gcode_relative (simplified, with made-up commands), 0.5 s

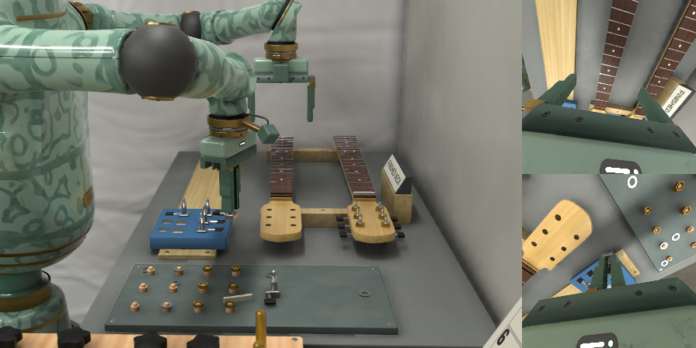R 417 -79 83, 0 0 -100, -42 -91 0, 8. L 502 252 163, 0 -1 -100, 100 0 0, 110. Base. Camera 502 -1183 469, -3 96 -29, 100 3 -1

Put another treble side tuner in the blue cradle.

T1 G91 G1 X-81.6 Y62.7 Z-1.3 A0.3 B0.1 C18.0 S0.0
